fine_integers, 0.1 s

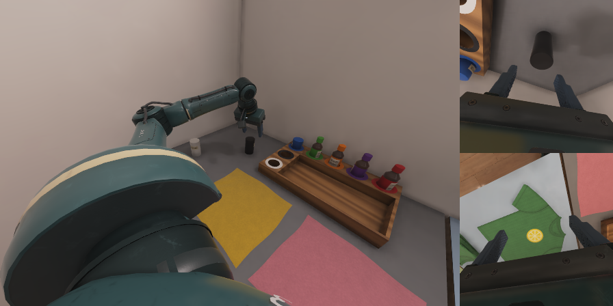R 320 -267 262, 0 0 -100, 0 100 0, 110. L 493 515 110, 38 14 -91, -38 93 -1, 67. Base. Camera 78 73 423, 45 68 -58, 83 -56 0
31984,-26727,26151,-20,-31407,-14,11000,49271,51543,11028,-5243,26734,958,6654,0,0,0

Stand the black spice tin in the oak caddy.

32015,-26742,26111,-20,-31407,-11,11000,48848,51827,10906,-5397,26719,999,6654,1,-2,0
